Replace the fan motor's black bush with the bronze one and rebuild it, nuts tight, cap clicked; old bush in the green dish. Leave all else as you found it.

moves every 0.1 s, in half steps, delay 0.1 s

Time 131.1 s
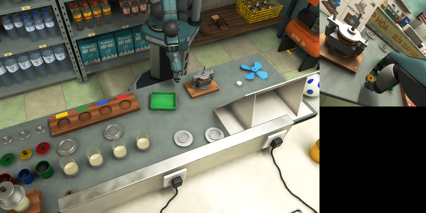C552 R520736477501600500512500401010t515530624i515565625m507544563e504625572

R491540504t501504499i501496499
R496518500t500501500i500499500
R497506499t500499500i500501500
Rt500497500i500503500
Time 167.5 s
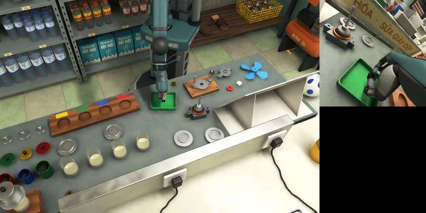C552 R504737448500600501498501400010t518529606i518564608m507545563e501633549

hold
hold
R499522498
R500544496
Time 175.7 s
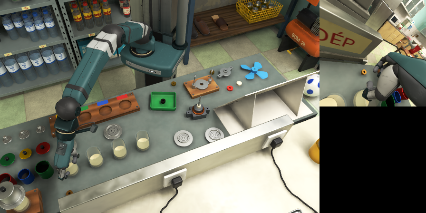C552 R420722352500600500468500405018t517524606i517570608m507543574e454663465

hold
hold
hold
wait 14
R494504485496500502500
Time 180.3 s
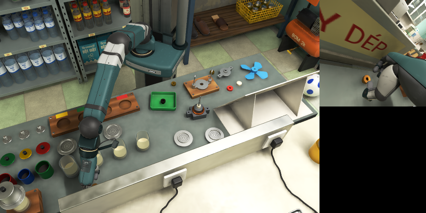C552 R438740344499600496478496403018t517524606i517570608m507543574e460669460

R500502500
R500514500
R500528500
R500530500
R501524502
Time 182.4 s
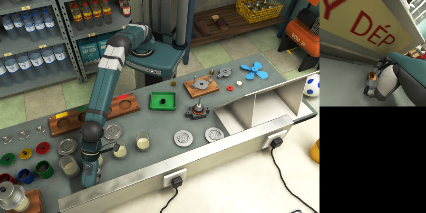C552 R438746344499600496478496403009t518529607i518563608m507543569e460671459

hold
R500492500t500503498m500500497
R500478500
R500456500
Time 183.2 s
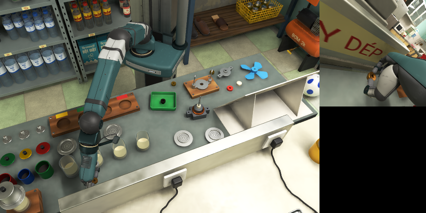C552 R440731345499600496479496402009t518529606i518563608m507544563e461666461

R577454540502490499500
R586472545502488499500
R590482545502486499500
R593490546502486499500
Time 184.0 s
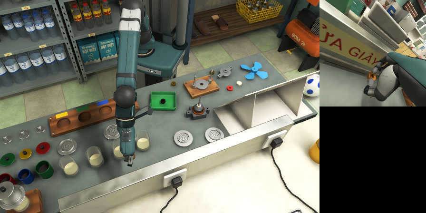C552 R476721364499600495498495400009t518529607i518563608m507544563e474644478

R592502544502484499500
R579500539502486499500
R562500531502490499500
R537500517
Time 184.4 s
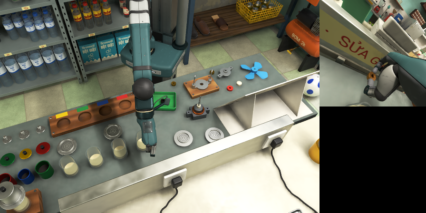C552 R493721373500600496509496400009t518529607i518563608m507544563e480639485

R515500505500498500500
R504500500
hold
hold
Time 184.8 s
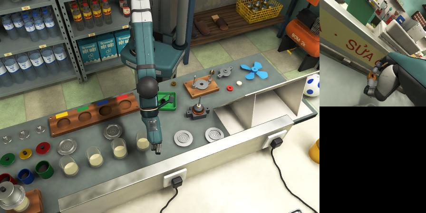C552 R496722374500600496510496401009t518529607i518563608m507544563e481638486

B493500500
B481500500
B467500500
B456500500
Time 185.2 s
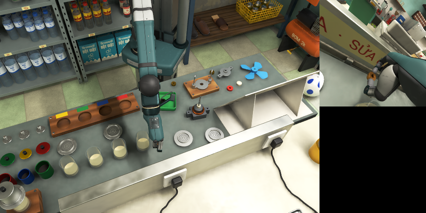C552 R499722379500600496510496401009t518529607i518563608m507544563e483638490

B447500500
B440500500
B437500500
B437500500
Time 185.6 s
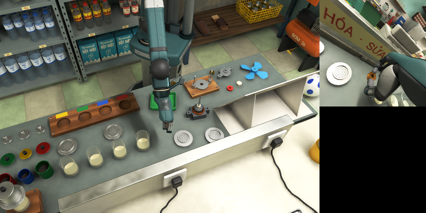C552 R509722400500600496510496401009t518529607i518563608m507544563e492638509

B441500500
B447500500
B457500500
B468500500
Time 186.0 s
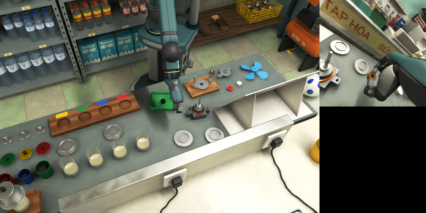C552 R519721422500600496510496401009t518529607i518563608m507544563e503638532

B481500500
hold
hold
hold
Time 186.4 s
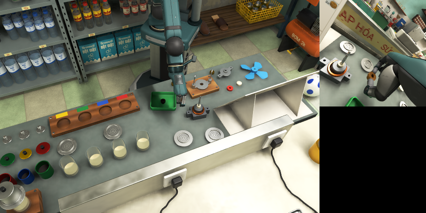C552 R522722429500600496510496401009t518529607i518563608m507544563e507638541

hold
R501492502
R501482502
R511468517500498500500
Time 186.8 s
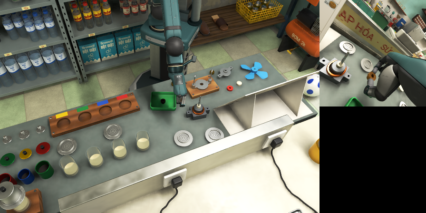C552 R522721428500600496510496401009t518529607i518563608m507544563e506638541

R523460536502496499500
R539462558502492499500
R550472574503488501500
R558482582503486501500
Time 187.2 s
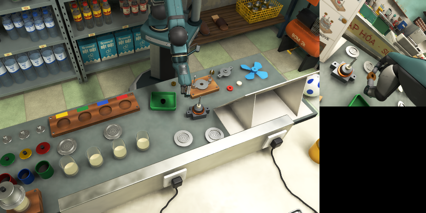C552 R528713437500600497515497401009t518529607i518563608m507544563e507633548

R558492582502486499500
R560506581502486499500
R560518581503484501500
R558534578503484501500
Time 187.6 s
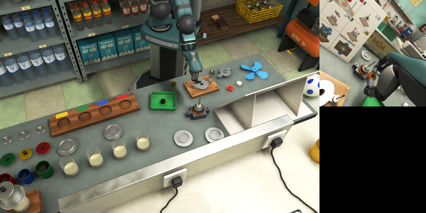C552 R539713455500600497525497403009t518529607i518563608m507544563e508628561

R554550573504486500500
R545568562504488500500
R534580546502490499500
R522578528502494499500
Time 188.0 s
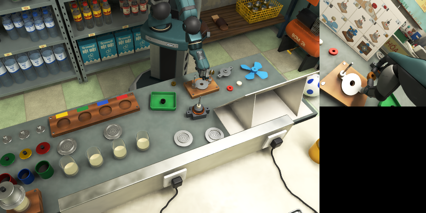C552 R549725469500600499535499406009t518529607i518563608m507544563e509627567

R512566514
R507542506
R503518503
hold
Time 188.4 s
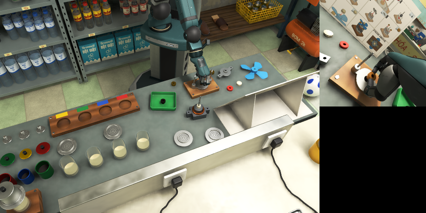C552 R551737472500600500536500407009t518529607i518563608m507544563e512628561

R500500500
hold
R500500500
hold
R500504500498498501500
R500510500496496500500
R500514500496498500500
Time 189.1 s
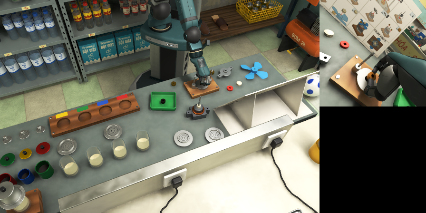C552 R551737472500600499537499407009t518529607i518563608m507544563e512629561

R500514500
R500514500
R500510500
R500506500
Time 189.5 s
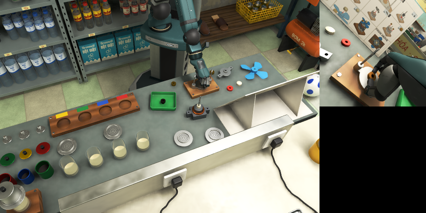C552 R551740472500600497538497407009t518529607i518563608m507544563e513629559

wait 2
Rt500501499i500497498
Rt500500501i500499500
Rt500498500i500502500
Rt500495500i500504500
Ri500504500
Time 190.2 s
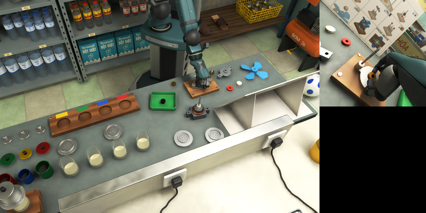C552 R551741472500600497538497407011t518529607i518564608m507544563e513629559

hold
hold
Rt499499500
R500492500t499495500i499506500m500499505
R500476500t498495500i498507500m500498507
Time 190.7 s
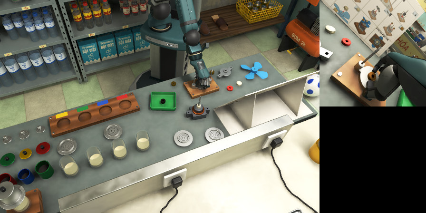C552 R551741472500600497538497407017t518524606i518567608m507544563e513629559

R503452501t499496500i498507499m500499508
R506428500500498500500i499503499m500500506
R523414497500496500500
R542416498503492501500i500499500m499501502
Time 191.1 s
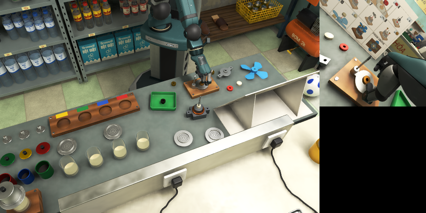C552 R552731472500600497538497408025t516519606i516575607m507543572e511627564

R566438497503488501500
R585468497502484499500m500500501
R595500495502484499500m500500501
R595528495502484499500
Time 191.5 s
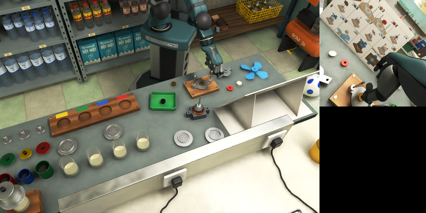C552 R565718471500600498546499411025t516519606i516574607m506543574e512627566

R587552496500486500500
R575568499500488500500
R556574501500492500500
R535570501500496500500
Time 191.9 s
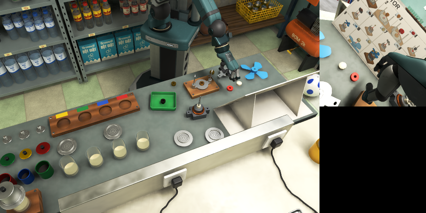C552 R582728470499600500555500417025t516519606i516574607m506543574e522632556

R518552501499498498500
R508528503
hold
hold
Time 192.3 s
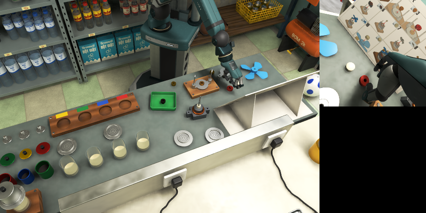C552 R587738470500600500557500418025t516519606i516574607m506543574e527636551

hold
R500524500
R500546500
R499546498
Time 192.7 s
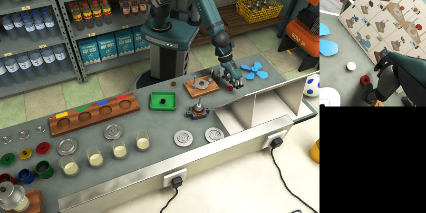C552 R588739470500600500557500418025t516519606i516574607m506543574e527636550

R499534498
R498518501500500500500
hold
hold
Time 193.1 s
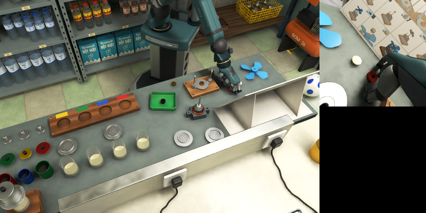C552 R587748470500600500557500418025t516519606i516574607m506543574e529639547

Rt501504500i501495500
R500500500
Ri501495500
Rt500502500i500495500
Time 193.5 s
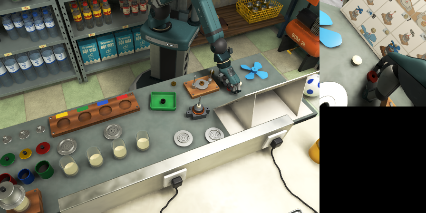C552 R587748470500600500557500418019t517522606i517570607m506543574e529639547

Rt500503500i500495500
Rt500503500i500495500
Rt500500499i500499500
Rt500501499i500498499m500500498
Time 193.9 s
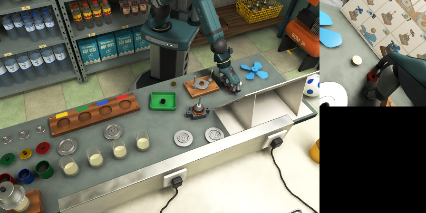C552 R587748470500600500557500418016t517524607i517566608m506543574e529639547

Rt500503499i500497498m500500497
Rt501504499i501495498m500500497
Rt500504499m500500497
Rm500500497
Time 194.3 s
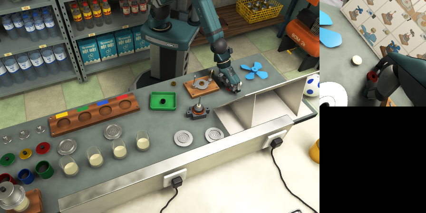C552 R587748470500600500557500418015t517525606i517566608m506543571e529639547

Rm500500497
Rm500500497
hold
R500496500i501494498m500500497
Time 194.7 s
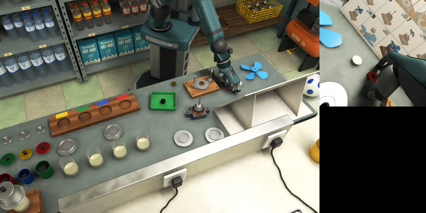C552 R587748470500600500557500418014t517526607i517566608m506544567e529639547

R500490500
R500476500m500500497
R500460500
R488448487500504500500
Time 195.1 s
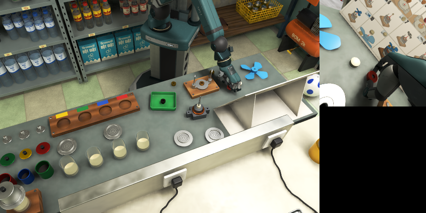C552 R587745470500600500557500418014t517526607i517567608m506544564e529638548

R467446466500510500500m500501499
R445454451500514500500
R428464447500516500500
R416476463501518502500
